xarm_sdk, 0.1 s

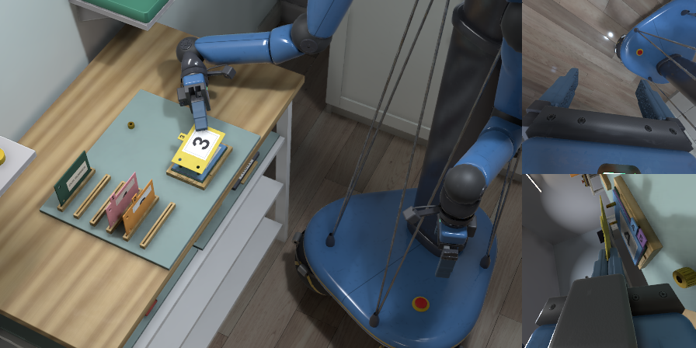R 451 -325 75, 47 87 -17, -19 -9 -98, 6. L 267 282 106, 3 -1 -100, -69 -72 -1, 94. Base. Camera 1164 850 1607, -38 -50 -78, -80 61 0
right.set_servo_cartesian([451.4, -324.6, 74.9, -99.6, 6.9, -29.8])
right.set_gripper_position(52)
left.set_servo_cartesian([267.1, 281.9, 105.5, -179.4, -1.5, -43.9])
left.set_gripper_position(850)
base.move(0.0, 0.0, 0.0)

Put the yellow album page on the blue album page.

right.set_servo_cartesian([452.6, -323.8, 71.6, -99.7, 6.8, -29.9])
right.set_gripper_position(0)
left.set_servo_cartesian([267.2, 281.9, 105.5, -179.3, -1.6, -43.9])
base.move(0.1, 0.1, 0.0)
